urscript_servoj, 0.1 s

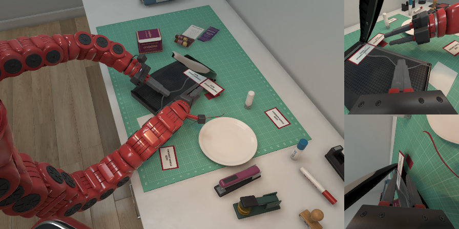R joints 28 6 -5 25 21 -18 -113, 740 -341 53, 94 -6 -33, -33 11 -94, 24. L joints 8 28 -16 -4 58 -18 92, 686 -232 54, 10 -82 -56, -99 -13 1, 0. Torso joints 574. Camera 36 -588 854, 56 28 -78, 44 -90 -1
servoj([0.4803, 0.1100, -0.0791, 0.4307, 0.3609, -0.3082, -1.9804]) # right
rq_move(177) # right
servoj([0.1401, 0.4966, -0.2863, -0.0646, 1.0171, -0.3074, 1.6043]) # left
rq_move(255) # left
set_torso([0.574])

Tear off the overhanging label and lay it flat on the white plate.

servoj([0.4506, 0.1394, -0.0675, 0.3730, 0.4114, -0.2443, -2.0347]) # right
servoj([0.1017, 0.4902, -0.2607, -0.0606, 1.0008, -0.3105, 1.6041]) # left
rq_move(254) # left
